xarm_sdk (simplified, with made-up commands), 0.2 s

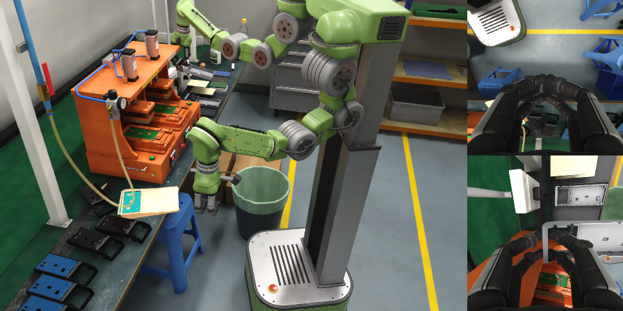R 503 -636 262, 18 -7 -98, -92 34 -19, 1, tips 18 -8 145, 18 9 146, -18 9 146, -18 -8 145. L 431 342 217, 0 0 -100, 34 94 0, 0, tips 18 8 146, 18 -5 146, -18 -6 146, -18 7 146. Base. Camera 475 1178 1010, -11 -80 -58, -99 12 2
right.set_servo_cartesian([503.1, -635.9, 262.1, -169.1, 0.0, -110.3])
right.set_gripper_position(10)
right.move_thumb(18.4, -8.4, 145.1)
right.move_index(18.4, 9.1, 146.0)
right.move_middle(-18.4, 9.1, 145.7)
right.move_ring(-18.4, -8.4, 145.4)
left.set_servo_cartesian([430.9, 341.7, 216.7, 179.8, 0.2, 159.9])
left.set_gripper_position(0)
left.move_thumb(18.4, 8.1, 145.7)
left.move_index(18.4, -4.9, 145.8)
left.move_middle(-18.4, -6.5, 146.1)
left.move_ring(-18.4, 6.5, 146.0)
base.move(0.0, 0.0, 0.0)

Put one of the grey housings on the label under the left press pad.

right.set_servo_cartesian([493.8, -629.8, 260.2, -169.9, 0.4, -112.8])
right.set_gripper_position(0)
right.move_thumb(18.4, 14.0, 132.3)
right.move_index(18.4, -24.0, 124.8)
right.move_middle(-18.4, -23.3, 125.3)
right.move_ring(-18.4, 24.2, 124.2)
left.set_servo_cartesian([430.7, 342.0, 217.0, 179.8, 0.2, 160.0])
left.move_thumb(18.4, 5.6, 144.4)
left.move_index(18.4, -0.7, 144.8)
left.move_middle(-18.4, -3.6, 144.6)
left.move_ring(-18.4, 3.2, 144.3)
base.move(-0.1, 0.0, 0.0)
